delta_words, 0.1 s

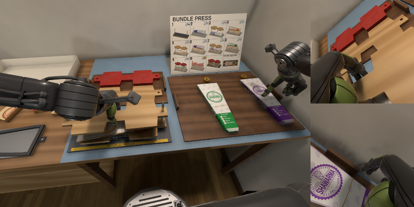R 534 420 420, -1 100 0, 99 1 11, 91, tips 15 -6 125, 23 99 126, 6 100 126, -10 40 66, -21 39 59. L -141 382 276, 1 100 1, 11 1 -99, 40, tips 15 -17 124, 24 -71 126, 7 -72 125, -10 -42 56, -22 -42 51. Base. Head -10 49. Camera 494, 0 76 65, 100 0 0

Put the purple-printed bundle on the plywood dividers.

R right 3 down 20 near 20 tipaway 0 close 12t500507501i500498501m500497500r500500499l500500500 L down 26 tipaway 0 close 14t503466490i498517496m499516495r500500500l500500500 B500500500
